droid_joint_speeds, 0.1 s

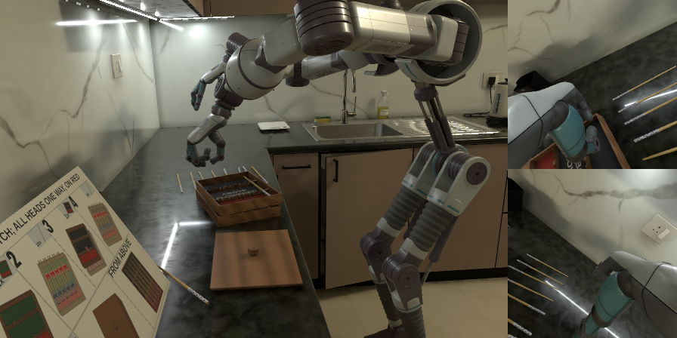R joints 74 65 -40 121 -124 82 -135, 677 -332 1068, 0 0 -100, 100 0 0, 119, tips 21 -14 152, 30 130 154, 6 130 154. L joints 123 30 -116 104 62 -64 91, 737 38 922, -16 -3 -99, -98 -13 16, 3, tips 24 -41 133, 26 -75 136, 9 -54 93. Torso joints 472. Base. Camera 814 1361 1284, -16 -95 -28, -98 18 -4

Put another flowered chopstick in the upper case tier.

[0.03, 0.00, 0.02, 0.00, 0.02, 0.02, -0.01, 0.00, 0.000, 0.000, 0.000, 0.000, 0.000, 0.000, 0.000, 0.000, 0.000, -0.13, -0.42, -0.01, -0.46, -0.23, 0.11, -0.01, 0.97, 0.000, 0.000, 0.000, 0.000, 0.000, 0.000, 0.000, 0.000, 0.000, -0.014, 0.000, 0.000, 0.00]
